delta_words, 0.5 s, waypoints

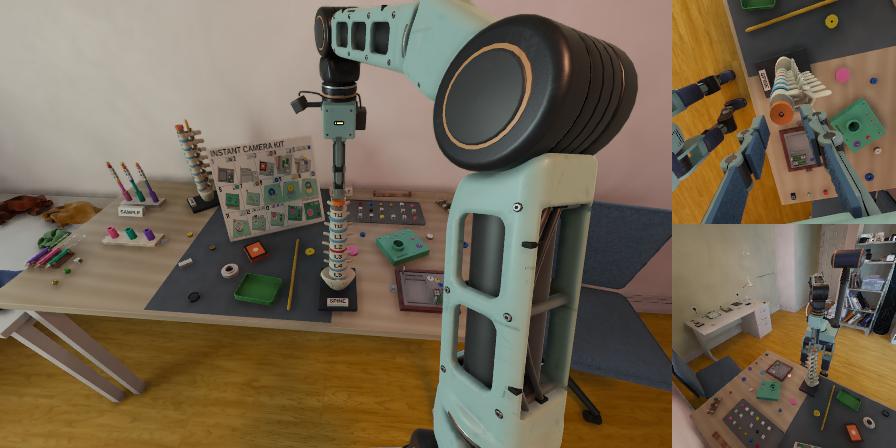R 7 309 522, 1 100 -1, 2 1 100, 38. Base. Camera 702, 0 63 78, 100 0 0

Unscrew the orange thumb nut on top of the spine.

R left 2 down 30 near 4 tipaway 0
